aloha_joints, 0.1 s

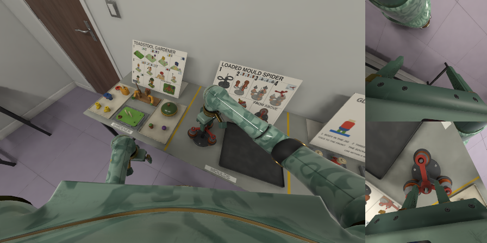R joints 43 18 -54 93 90 -130 59, 434 -98 130, 0 0 -100, -66 76 0, 40. L joints -12 -3 2 112 39 -120 37, 278 244 4, 0 0 -100, 0 100 0, 110. Torso joints 435. Base. Camera 107 4 659, 55 3 -83, 5 -100 0
[-0.203, -0.046, 0.042, 1.952, 0.676, -2.087, 0.653, 1.00, 0.754, 0.315, -0.939, 1.625, 1.562, -2.260, 1.035, 0.37, 0.435, 0.000, 0.000, 0.000]

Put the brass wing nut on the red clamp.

[-0.203, -0.046, 0.042, 1.952, 0.675, -2.087, 0.653, 1.00, 0.783, 0.336, -0.946, 1.662, 1.633, -2.305, 1.090, 0.28, 0.435, 0.000, 0.000, 0.000]
